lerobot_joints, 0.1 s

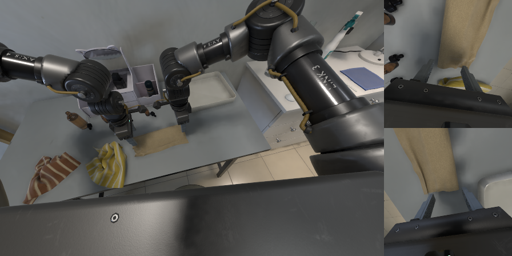R joints 103 -4 -113 97 -65 10 89, 461 13 60, 1 0 -100, 98 21 1, 66. L joints 107 32 -120 129 -65 -1 105, 412 227 59, 0 0 -100, -98 -21 0, 66. Torso joints 627. Base. Head -5 58. Camera 120 -6 558, 53 -5 -85, -9 -100 0
{"right_j1.pos": 103.2, "right_j2.pos": -4.0, "right_j3.pos": -112.6, "right_j4.pos": 97.3, "right_j5.pos": -65.3, "right_j6.pos": 9.8, "right_j7.pos": 88.6, "right_grip.pos": 60, "left_j1.pos": 107.1, "left_j2.pos": 31.8, "left_j3.pos": -120.3, "left_j4.pos": 128.9, "left_j5.pos": -64.9, "left_j6.pos": -1.2, "left_j7.pos": 105.1, "left_grip.pos": 60, "t1.pos": 626.5, "forward.pos": 0.0, "left.pos": 0.0, "turn_left.pos": 0.0, "pan.pos": -5.1, "tilt.pos": 57.9}

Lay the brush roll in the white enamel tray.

{"right_j1.pos": 103.9, "right_j2.pos": -5.3, "right_j3.pos": -113.2, "right_j4.pos": 97.8, "right_j5.pos": -64.3, "right_j6.pos": 10.2, "right_j7.pos": 89.3, "right_grip.pos": 60, "left_j1.pos": 107.3, "left_j2.pos": 33.0, "left_j3.pos": -120.6, "left_j4.pos": 131.1, "left_j5.pos": -65.0, "left_j6.pos": -2.1, "left_j7.pos": 106.5, "left_grip.pos": 60, "t1.pos": 627.1, "forward.pos": 6.7, "left.pos": 0.0, "turn_left.pos": -0.4, "pan.pos": -5.2, "tilt.pos": 57.9}
